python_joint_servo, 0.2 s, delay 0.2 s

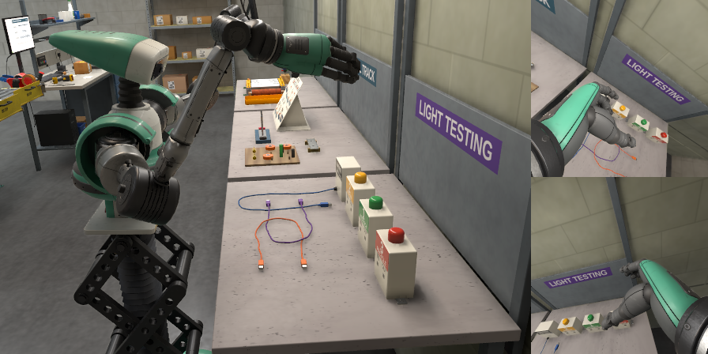R joints 84 67 -21 87 -90 82 -127, 492 -374 591, 39 72 -57, 92 -36 16, 96, tips 15 -12 123, 21 106 124, 4 106 125, -13 107 122, -28 104 102. L joints 83 63 -21 106 84 -97 100, 457 274 550, 38 -77 -52, -77 -57 29, 60, tips 15 5 125, 15 -97 125, 6 -43 74, -10 -40 66, -22 -39 60. Torso joints 322. Base. Camera 350 -1302 733, 2 93 -36, 100 -4 -4
right.servo_j([1.468, 1.177, -0.362, 1.516, -1.576, 1.431, -2.218])
right.gripper.move(0.096)
right.move_thumb(0.015, -0.012, 0.123)
right.move_index(0.021, 0.106, 0.124)
right.move_middle(0.004, 0.106, 0.125)
right.move_ring(-0.013, 0.107, 0.122)
right.move_little(-0.028, 0.104, 0.102)
left.servo_j([1.447, 1.108, -0.371, 1.857, 1.459, -1.700, 1.748])
left.gripper.move(0.060)
left.move_thumb(0.015, 0.005, 0.125)
left.move_index(0.015, -0.097, 0.125)
left.move_middle(0.006, -0.043, 0.074)
left.move_ring(-0.010, -0.040, 0.066)
left.move_little(-0.022, -0.039, 0.060)
torso.move(0.322)
base.move(0.000, 0.000, 0.000)

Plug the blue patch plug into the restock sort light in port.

right.servo_j([1.468, 1.178, -0.361, 1.516, -1.575, 1.431, -2.218])
left.servo_j([1.442, 0.994, -0.475, 1.641, 1.497, -1.757, 1.253])
left.gripper.move(0.033)
left.move_thumb(0.015, -0.015, 0.125)
left.move_index(0.015, -0.077, 0.125)
